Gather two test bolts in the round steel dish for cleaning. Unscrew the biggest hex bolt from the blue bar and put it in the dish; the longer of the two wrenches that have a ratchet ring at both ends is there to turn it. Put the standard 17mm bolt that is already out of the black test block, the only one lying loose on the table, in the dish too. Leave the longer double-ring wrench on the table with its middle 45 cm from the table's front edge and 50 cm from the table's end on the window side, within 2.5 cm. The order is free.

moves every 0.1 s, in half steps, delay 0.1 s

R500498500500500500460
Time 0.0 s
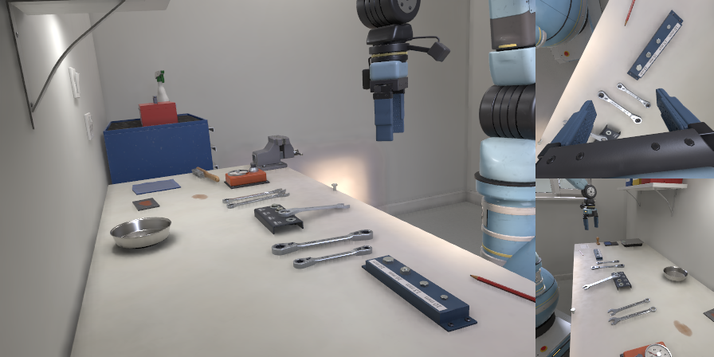C512 R559533446500600500454500411094e636410496

R500502515498494499460
R499510541496484499460
R498518570495470497500
R495528594491460495460
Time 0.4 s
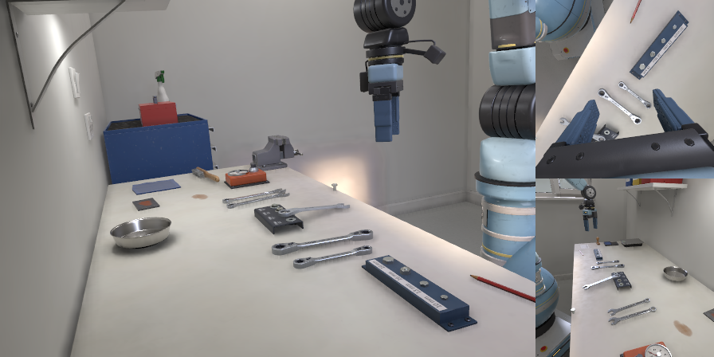C512 R559535452501600498461498408080e636410497

R496532609489456495464
R497532613488454497500
R495532612488452499500
R495532612488452499500
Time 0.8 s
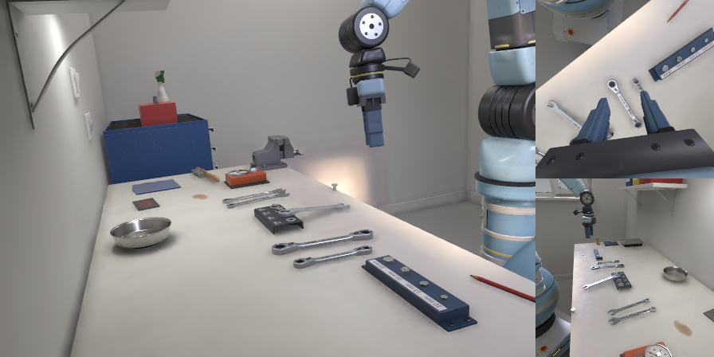C512 R558542475506599491493491401044e635410501

R495532612488454499500
R497532613487454501500
R497532613487452503500
R495532612487452503500
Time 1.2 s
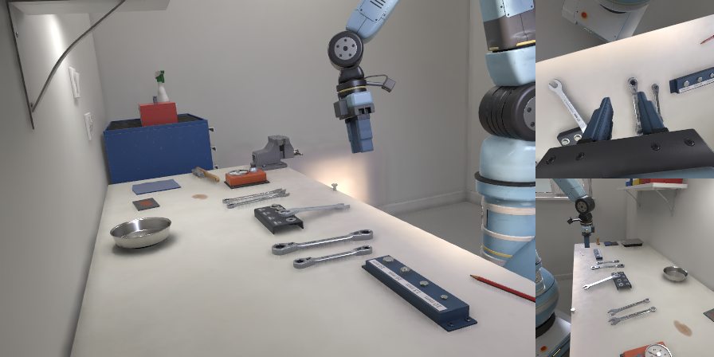C512 R556549499510598483526481405040e629411505

R495532612487452503500
R495532612484454504500
R497532613484454506500
R494532614484454506500e433528550
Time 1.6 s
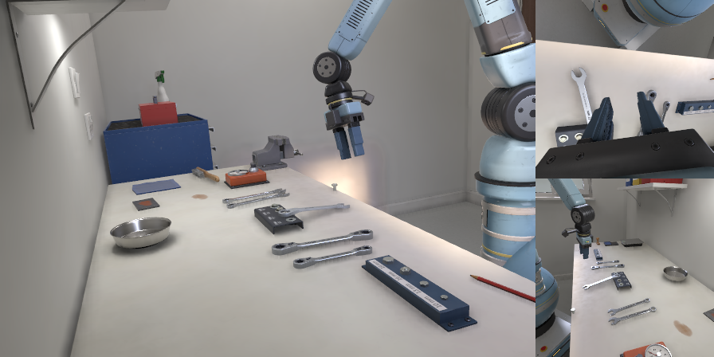C512 R555557523515596476557472423040e616414512

R495530612484454506500
R495532612483454508500
R497532613483456508500
R497532613481456509500
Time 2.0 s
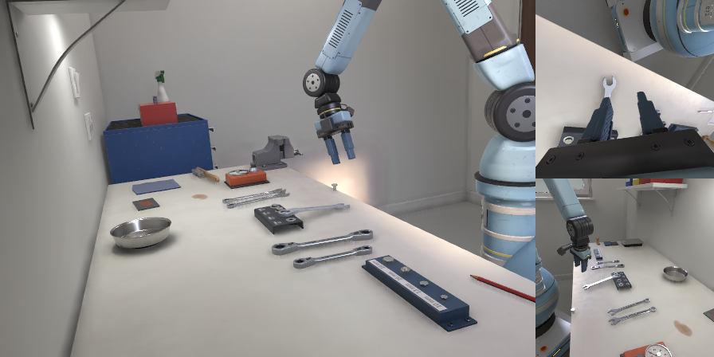C512 R554564548519593469580467450040e602421525

R495532612481456509500
R497532613480458511500
R496530609480458511500e465554586
R498530609480460511500e469556585
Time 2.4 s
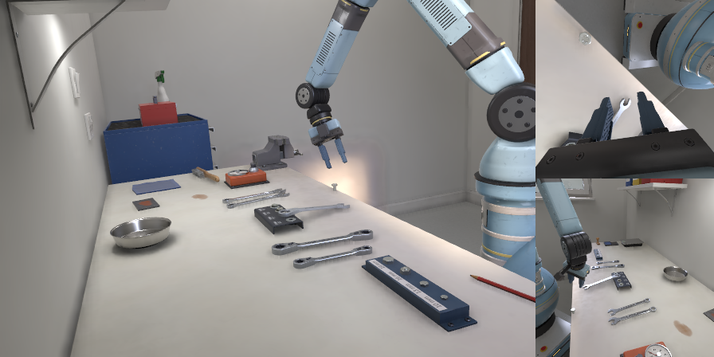C512 R553571572523590462593468483040e592431544

R496526592483466510500e478552575
R499518572487474509500e488540559
R497508541492484506500
R499502518
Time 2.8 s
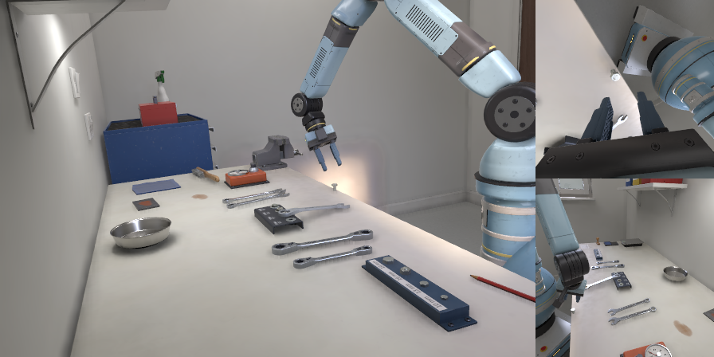C512 R552577590527587458596474508040e587442560

hold
hold
hold
hold
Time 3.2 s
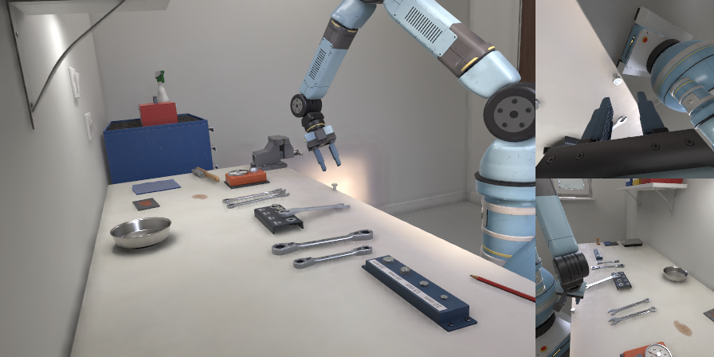C512 R552577591527586457596475509040e587443562

R502496499
R502494499
hold
hold
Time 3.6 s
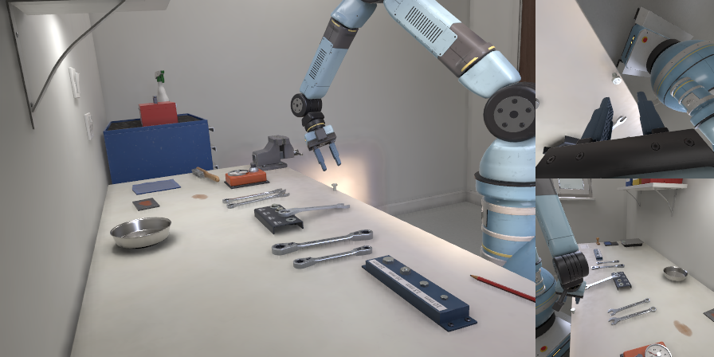C512 R552577591527586457596475509040e587443562

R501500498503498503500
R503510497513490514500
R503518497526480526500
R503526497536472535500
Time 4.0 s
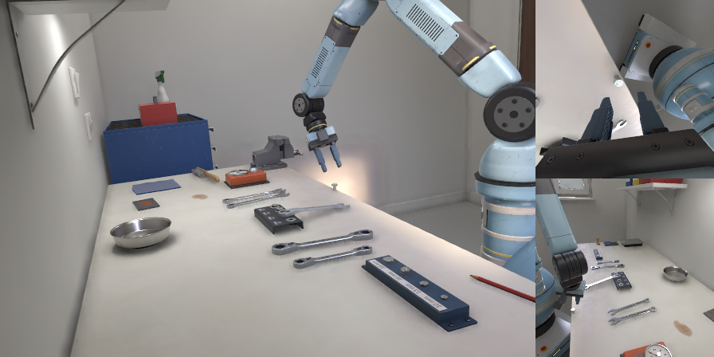C512 R552579591523591464597480513040e588441561

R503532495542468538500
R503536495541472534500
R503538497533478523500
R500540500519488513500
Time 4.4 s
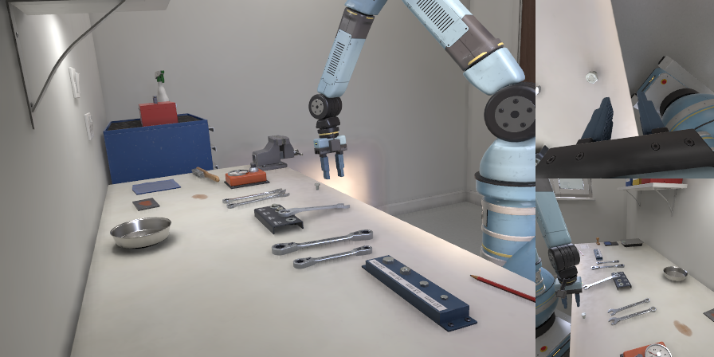C512 R553586590504600494595498530040e594434553

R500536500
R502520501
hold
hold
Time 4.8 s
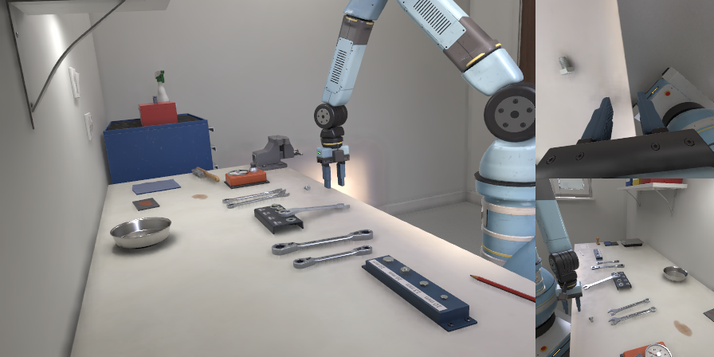C512 R553593590500600500594500534040e592436554

hold
R486482505
R472466511
R451468520500498500500
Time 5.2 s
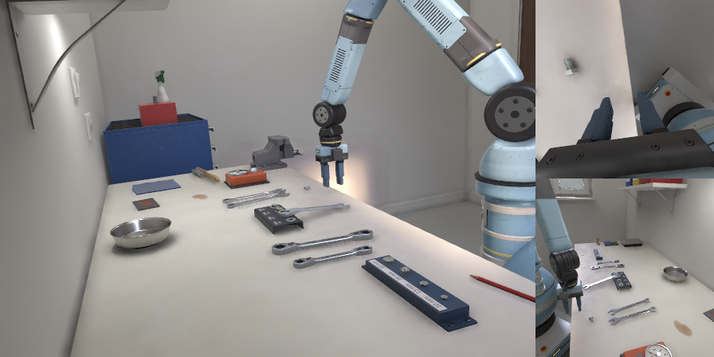C512 R551590591500600500594500533040e592435554

R435478526500496500500
R426492530
R430500529500498500500
R449518521
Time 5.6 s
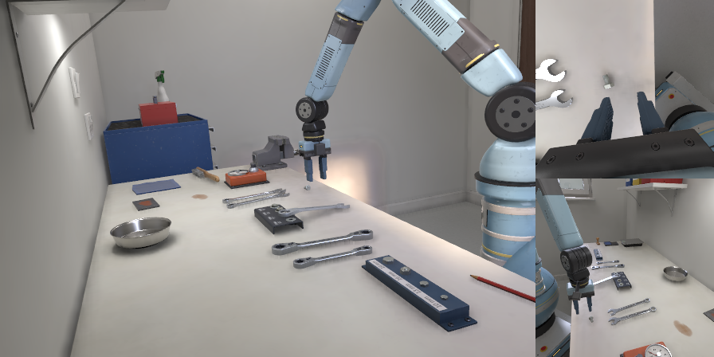C512 R537587596500600500594500535040e589438554

R470530511502498501500
R488534505
R498530501
R502516501
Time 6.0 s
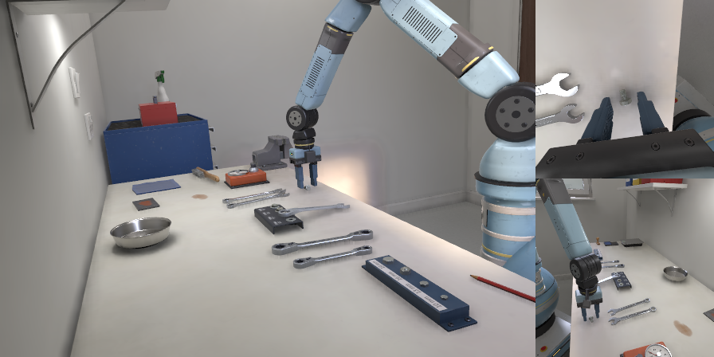C512 R531594599500600500593500536040e582444557

hold
hold
hold
R502498501500500500460
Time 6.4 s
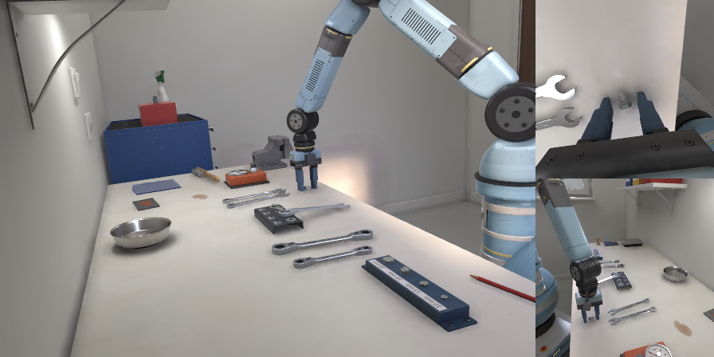C512 R531595599500600500593500536040e581445558

hold
hold
hold
hold
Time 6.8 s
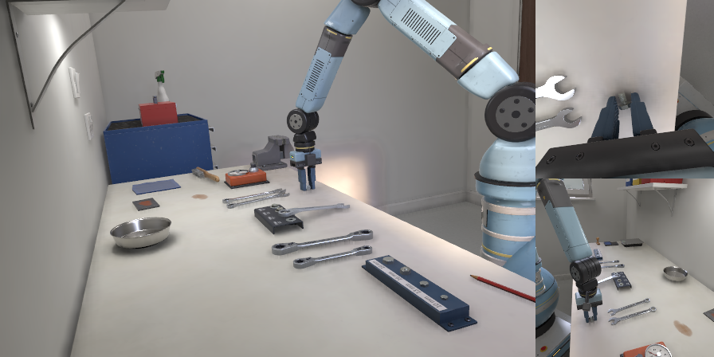C512 R531595599500600500593500536020e581446559

hold
R501492498
R501468498e510484486
R501440498e523470477
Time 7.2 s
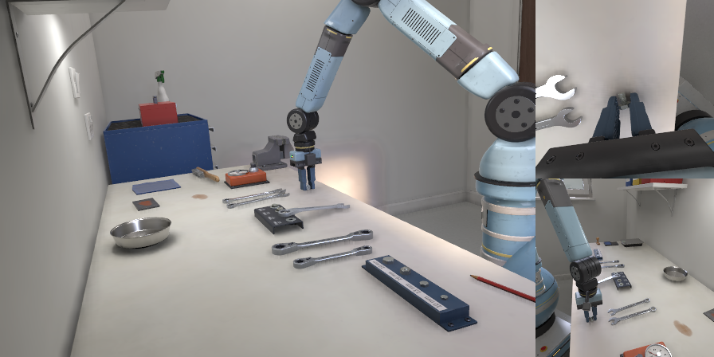C512 R531594599500600500593500536020e581445558

R499418498e533458470
R492410492500498500500e536458466
R468418471500494500500e521466460
R444436448500490500500e503480457
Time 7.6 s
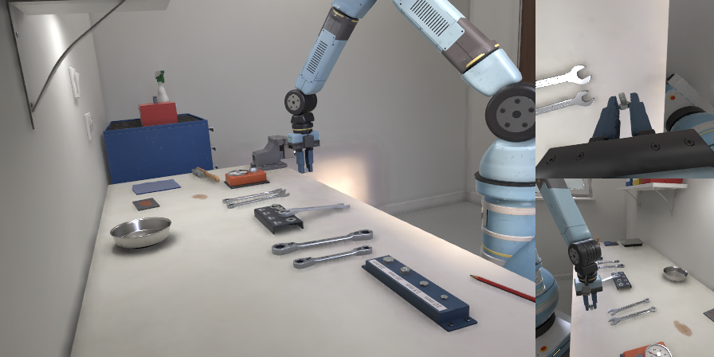C512 R530578597500600500593500537020e588437552

R422464427500486500500e480498459
R414486419499484502500e464510463
R407498415499484502500
R407498415500484500500
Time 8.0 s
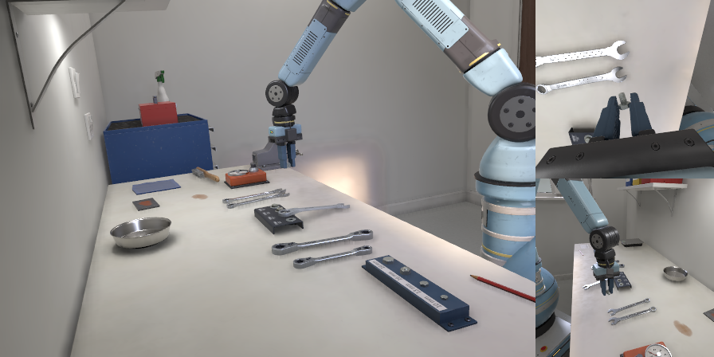C512 R513572582500600500588500547020e585436544

R407498413500484500500
R409498414499482502500
R409496415499482502500e454528465
R407496415499484502500e450534462
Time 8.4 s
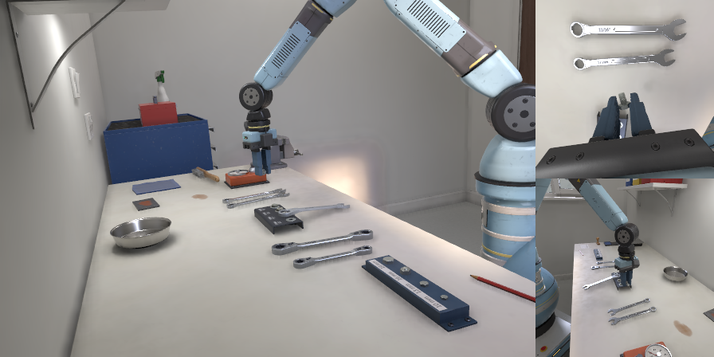C512 R493572563500600500582500557020e575441537

R407498413499484502500e450536464
R409498415499484502500
R409498415500484500500
R409496415500484500500
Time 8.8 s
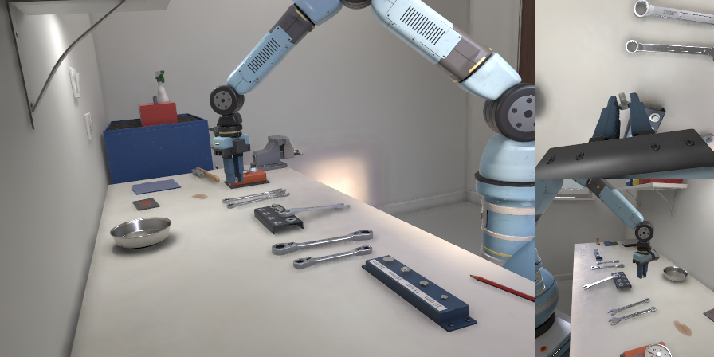C512 R473572545499600500574501567020e565448529

R407496413499484502500
R407496415501484502500
R409498415499482502500e447566457
R409498414499482502500
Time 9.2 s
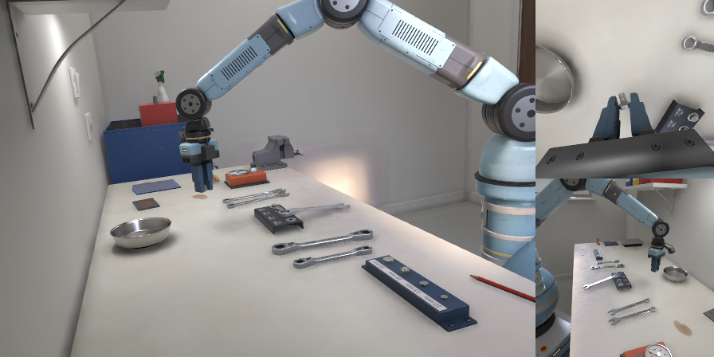C512 R453572527499600500566501575020e554460522

R409498415499484502500
R411502416499486502500
R417512424499488502500
R426522430502492501500
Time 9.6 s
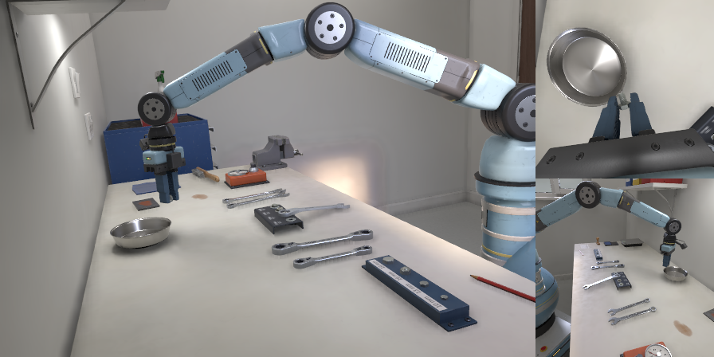C512 R434573509499600499556501583020e542478513

R442530445502496501500
R460530462499498502500
R480516482
hold
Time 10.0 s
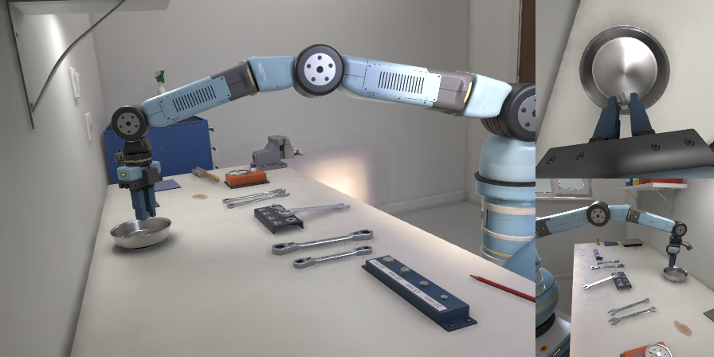C512 R423579499499600500554501584020e533500505

hold
hold
R499516502
R499534502
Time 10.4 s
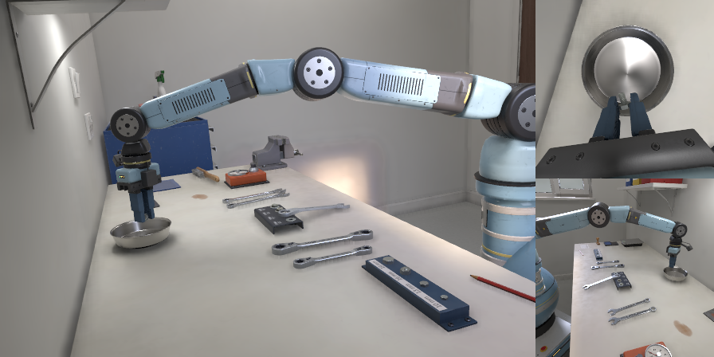C512 R422579498498600500554501584020e533502505

R499546502
R499542502
R499536502
R502524501
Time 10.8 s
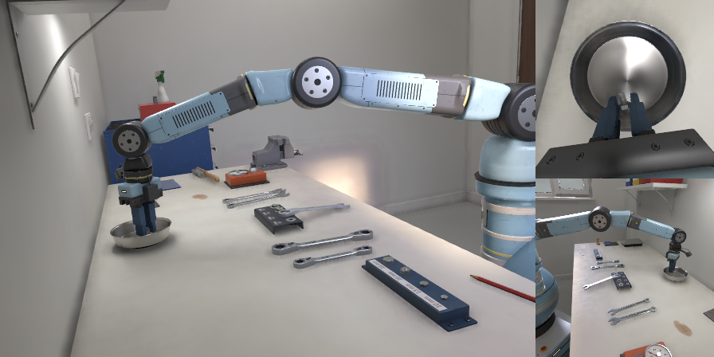C512 R422589499498600500554501584020e532507505

R502508501
hold
hold
hold
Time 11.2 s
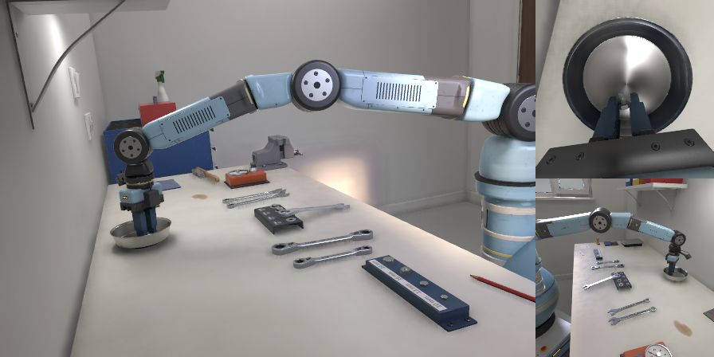C512 R422592499498600500554501584020e531509506

R500496500500500500510
hold
R502498499
R502496499
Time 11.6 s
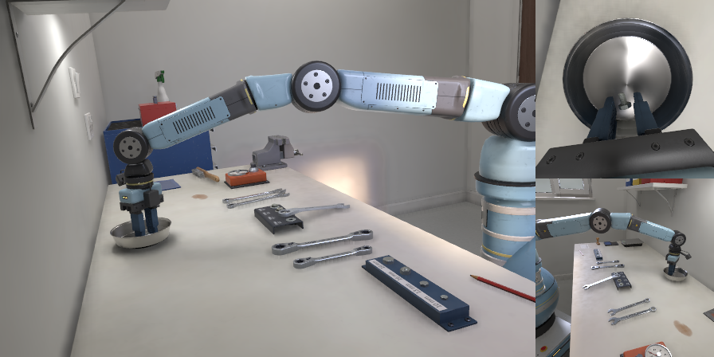C512 R422592499498600500554501584030e531509506

R504482499
R508460500
R516436500
R523424500500498500500
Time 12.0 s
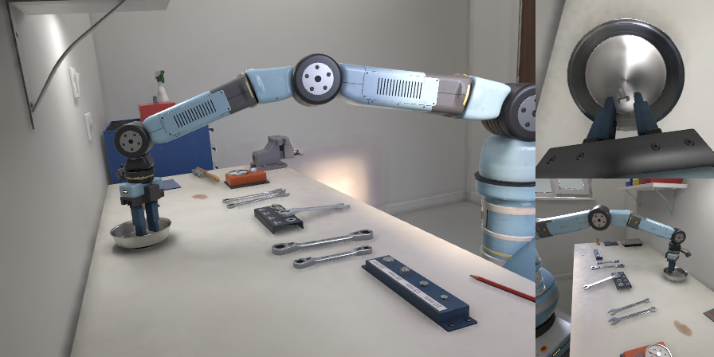C512 R423587499498600500554501584030e532505506

R539424494500492500500
R560436485500482500500
R583456475501470498500e553378496
R600482467501462498500
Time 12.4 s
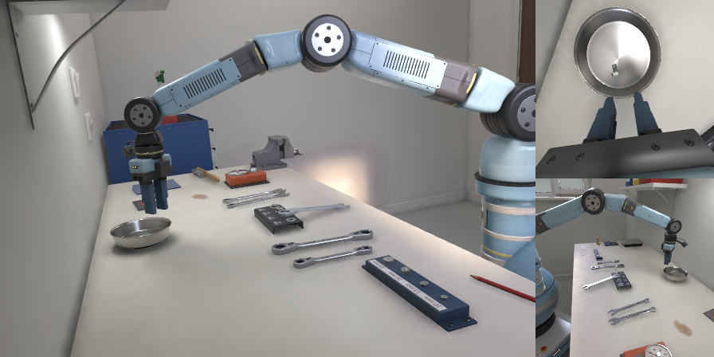C512 R433573497498600500546501589030e539485507

R607500463502458499500
R609506465502456499500
R610508461501456498500
R610510461499456498500e547438527
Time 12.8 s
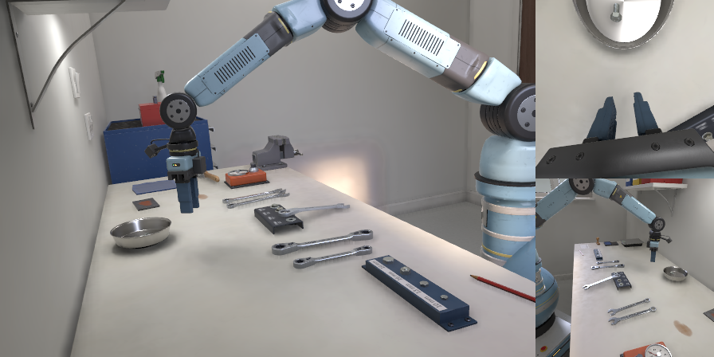C512 R455574490499600500516500599030e551463507

R610510461501456498500e540450550
R609510465501456498500e535462561
R609508463501456498500e533470563
R609508463499456498500e529478564
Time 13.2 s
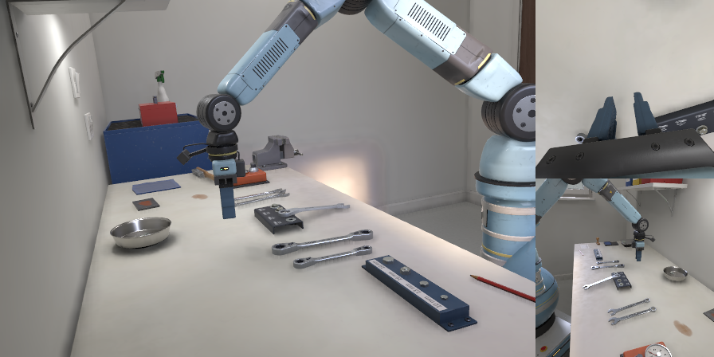C512 R479576482499600500483499599030e560451515

R607508463499456498500e522488564
R603506463500456500500e517494559
R589506468500462500500e513496543
R571504475499472498500e508502533
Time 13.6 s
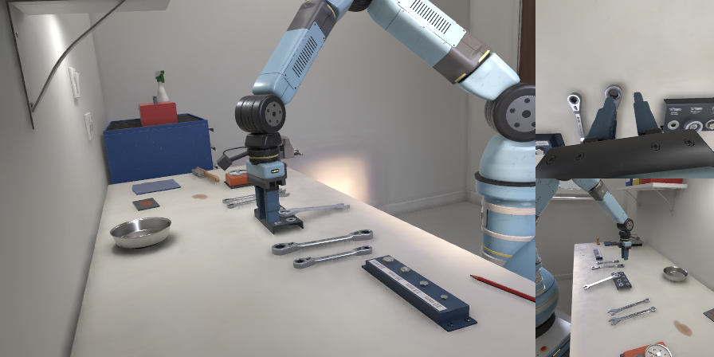C512 R501579474499600500452499588030e565447528

R543502485499484498500e502506523
R518500494e498506514
R505498497500498500500
hold
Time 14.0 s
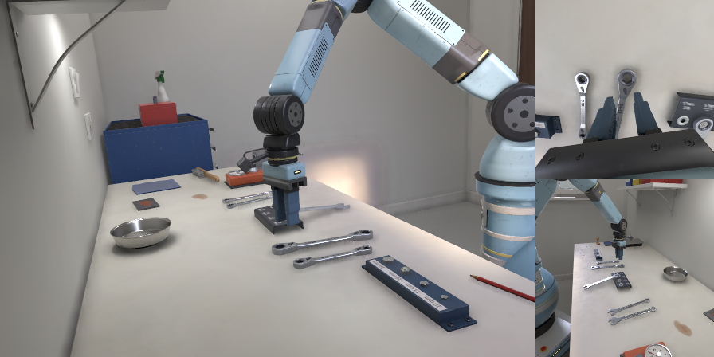C512 R509579471500600500443500582030e567448533

hold
R500518500500500500490
R502538501
R502548501
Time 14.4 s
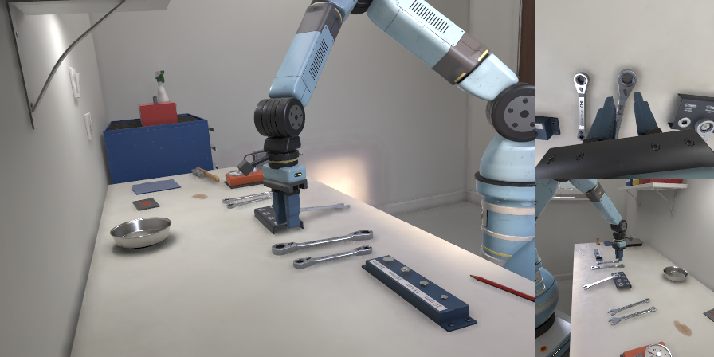C512 R509582471500600500443500582030e566448532

R502544501
R501534502
R500522500
R501510498
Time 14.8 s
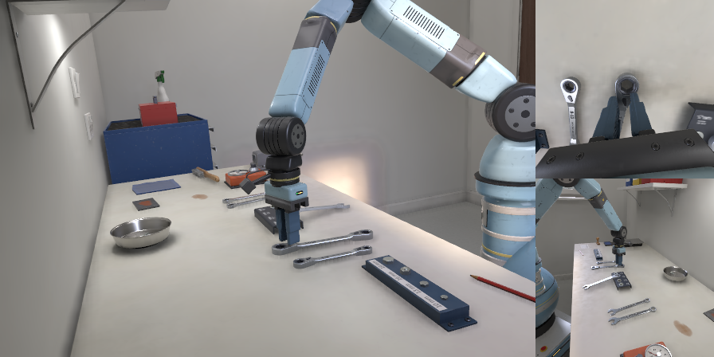C512 R509591472500600500443500582020e561453531

hold
hold
hold
R500496500500500500480
hold
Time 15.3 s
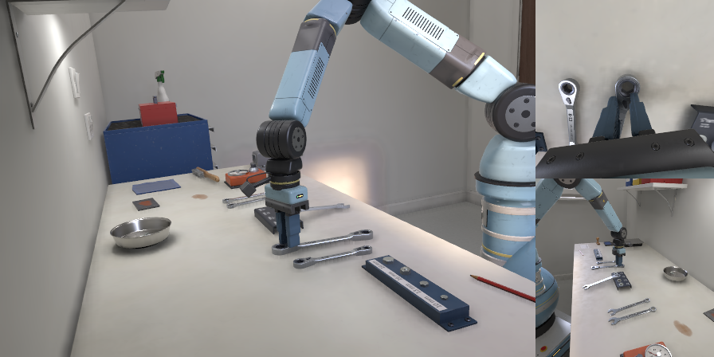C512 R509592472500600500443500582020e560454531

hold
hold
hold
hold
R502498501500522500500
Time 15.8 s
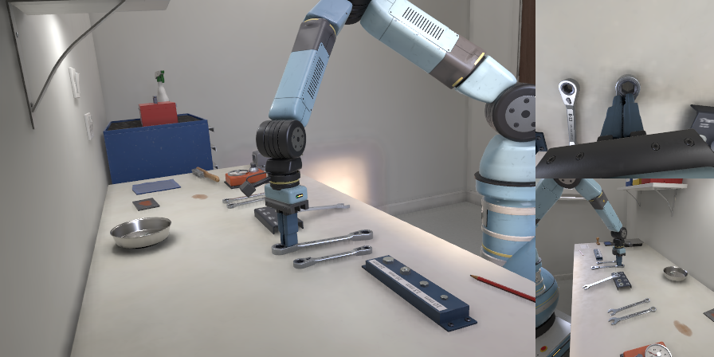C512 R509592472500600500443500582006e560454531

R502498501500558500500
R502498499500584500500
R501498498500596500500
R501496498500592500500
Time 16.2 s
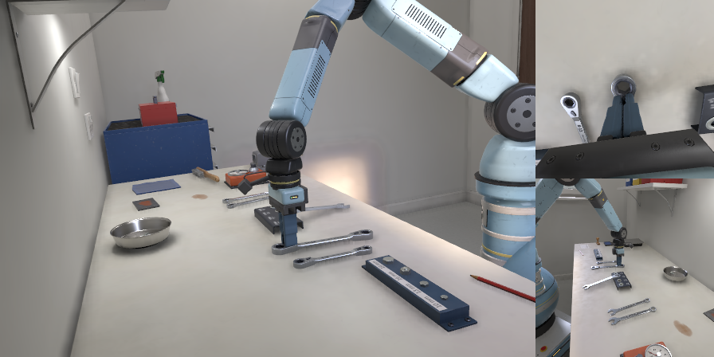C512 R509592472500600500476500597007e561451526

R500496500500578500500
R500496500500554500500
R500496500500526500500
hold
